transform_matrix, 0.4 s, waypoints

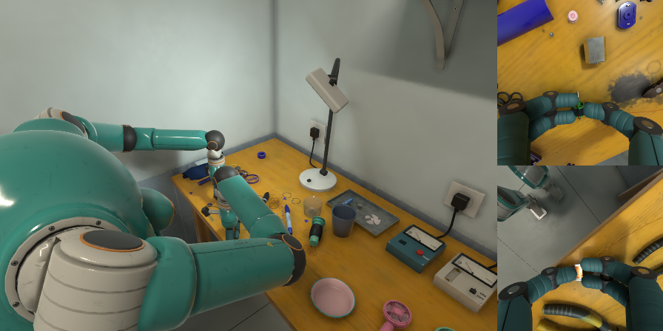R 372 82 5, 0 0 -100, 61 79 0, 4, tips 0 -12 130, 12 8 131, -12 8 131. L 457 313 -3, -2 1 -100, -63 -78 0, 5, tips 0 11 127, 12 -10 128, -12 -12 129. Camera 81 -499 690, 45 71 -54, 83 -56 -5
right matrix: -0.790 0.613 -0.005 0.372 0.613 0.790 0.003 0.082 0.006 0.000 -1.000 0.005; gripper: 0.004; thumb: 0.000 -0.012 0.130; index: 0.012 0.008 0.131; middle: -0.012 0.008 0.131
left matrix: 0.779 -0.627 -0.018 0.457 -0.627 -0.779 0.009 0.313 -0.020 0.004 -1.000 -0.003; gripper: 0.005; thumb: 0.000 0.011 0.127; index: 0.012 -0.010 0.128; middle: -0.012 -0.012 0.129

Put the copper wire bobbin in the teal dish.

right matrix: -0.921 0.389 -0.004 0.361 0.389 0.921 0.003 0.065 0.005 0.001 -1.000 0.005; gripper: 0.000; thumb: 0.000 -0.006 0.126; index: 0.012 0.003 0.129; middle: -0.012 0.003 0.129
left matrix: 0.778 -0.628 -0.025 0.454 -0.628 -0.779 0.007 0.312 -0.024 0.010 -1.000 -0.009; gripper: 0.000; thumb: 0.000 0.007 0.125; index: 0.012 -0.006 0.128; middle: -0.012 -0.006 0.127
